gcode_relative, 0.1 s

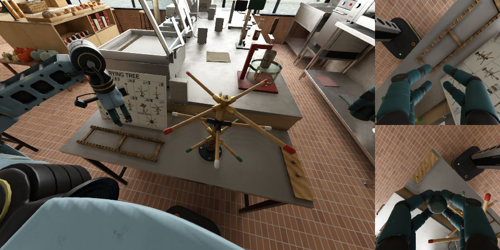R 447 -257 1185, 0 -1 -100, -79 61 0, 11, tips 19 -14 130, 19 13 130, -19 14 130, -19 -13 130. L 330 378 1012, 0 0 -100, 57 82 0, 21, tips 18 18 131, 19 -19 131, -19 -19 131, -19 19 131. Base. Camera 123 29 1368, 58 23 -78, 37 -93 0

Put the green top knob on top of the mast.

T1 G91 G1 X0.2 Y15.8 Z0.0 A0.2 B-0.1 C4.1 S0.0
